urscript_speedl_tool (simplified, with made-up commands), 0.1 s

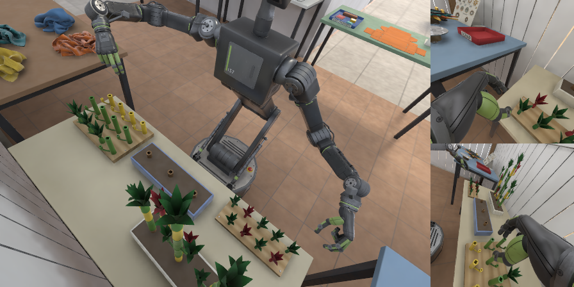R -333 554 783, 19 97 -15, 30 -21 -93, 40, tips 15 18 124, 24 73 125, 6 74 125, -10 40 66, -21 39 60. L 484 743 185, -68 69 -25, -33 1 94, 37, tips 15 -20 124, 24 -70 125, 6 -73 125, -10 -40 66, -21 -39 60. Base. Camera 872, 10 79 61, 99 -13 0

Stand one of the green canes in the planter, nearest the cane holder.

right: speedl(in_tool([-0.100, 0.054, 0.110, -0.22, 0.10, -1.16]), a=5)
right: rq_move(160)
right: set_thumb([0.000, -0.038, 0.010])
right: set_index([0.000, 0.016, 0.010])
right: set_middle([0.000, 0.021, 0.010])
right: set_ring([0.000, 0.010, 0.020])
right: set_little([0.000, 0.000, 0.010])
left: speedl(in_tool([-0.080, 0.004, 0.057, 0.00, 0.00, 0.00]), a=5)
left: rq_move(175)
left: set_thumb([-0.001, 0.019, 0.000])
left: set_index([0.000, 0.000, 0.000])
left: set_middle([0.000, 0.038, 0.000])
left: set_ring([0.000, 0.000, 0.000])
left: set_little([0.000, 0.000, 0.000])
set_base([0.000, 0.000, 0.00])
